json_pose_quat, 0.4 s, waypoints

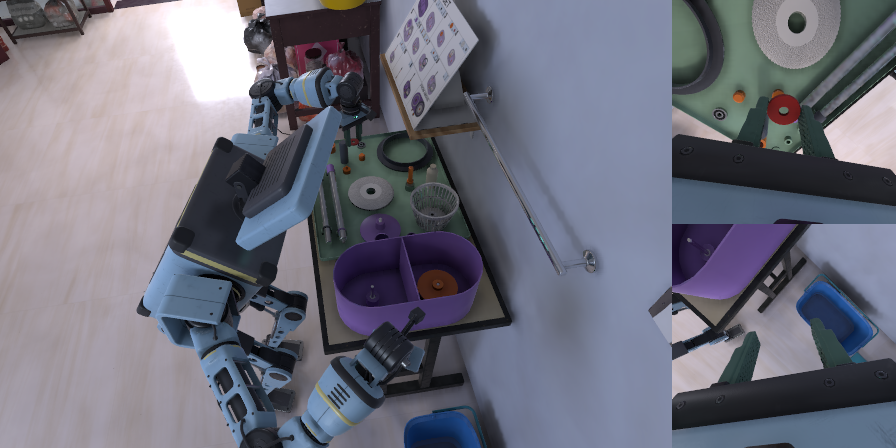R 524 -257 967, 12 35 -93, 95 -32 0, 60. L 318 530 912, 2 -7 -100, -71 -70 4, 36. Base. Camera 511 -683 1959, -15 62 -77, 99 14 -7
{"right": {"position": [0.524, -0.257, 0.967], "rotation": [0.111, -0.798, -0.572, -0.152], "gripper": 0.060}, "left": {"position": [0.318, 0.530, 0.912], "rotation": [0.029, 0.922, -0.385, 0.022], "gripper": 0.036}, "base": [0.000, 0.000, 0.000]}

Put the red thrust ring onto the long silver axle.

{"right": {"position": [0.523, -0.257, 0.967]}, "left": {"position": [0.369, 0.390, 0.925], "rotation": [0.043, 0.917, -0.395, 0.030], "gripper": 0.000}}
